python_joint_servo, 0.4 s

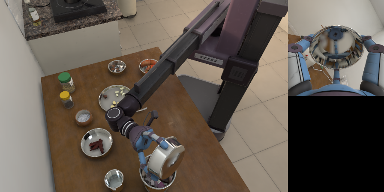R joints -78 200 220 104 -82 -32, 5 924 1108, -91 34 23, 41 77 49, 115, tips 0 -63 147, 54 35 147, -58 37 147. Torso joints 572. Camera -46 1189 1756, 26 -55 -80, -91 -41 -1
arm.servo_j([-1.361, 0.200, 0.220, 1.807, -1.433, -0.557])
arm.gripper.move(0.115)
arm.move_thumb(0.000, -0.063, 0.147)
arm.move_index(0.054, 0.035, 0.147)
arm.move_middle(-0.058, 0.037, 0.147)
torso.move(0.572)

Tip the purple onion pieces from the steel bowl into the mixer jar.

arm.servo_j([-1.361, 0.200, 0.220, 1.921, -1.438, -0.574])
arm.gripper.move(0.100)
arm.move_thumb(0.003, -0.044, 0.148)
arm.move_index(0.001, 0.017, 0.137)
arm.move_middle(-0.007, 0.019, 0.142)
